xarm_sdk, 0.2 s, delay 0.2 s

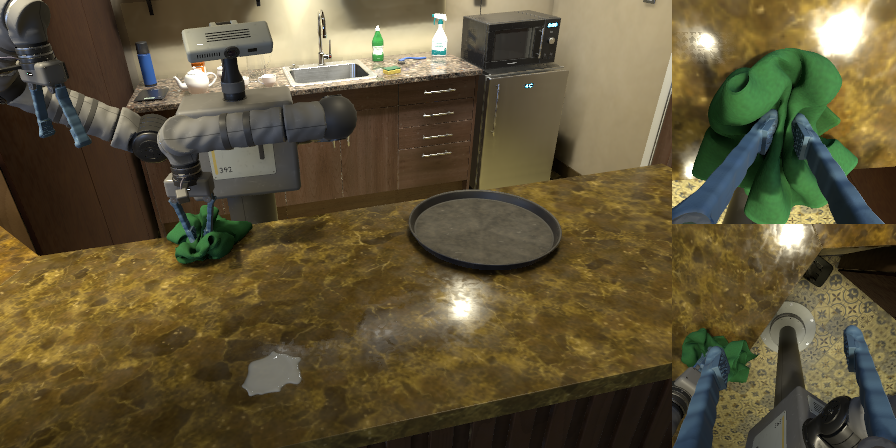R 326 -354 289, 0 0 -100, -66 -75 0, 124. L 395 -102 33, 2 -1 -100, -18 -98 0, 12. Camera 1439 109 645, -86 9 -51, 14 99 -5
right.set_servo_cartesian([326.4, -354.0, 289.4, -179.8, -0.1, -41.3])
right.set_gripper_position(850)
left.set_servo_cartesian([395.4, -101.6, 33.1, 179.7, -1.1, -10.1])
left.set_gripper_position(80)

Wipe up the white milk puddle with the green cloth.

right.set_servo_cartesian([326.5, -354.1, 289.4, -179.9, -0.1, -41.3])
left.set_servo_cartesian([390.4, -98.9, 26.1, 180.1, 0.1, -10.3])
left.set_gripper_position(46)
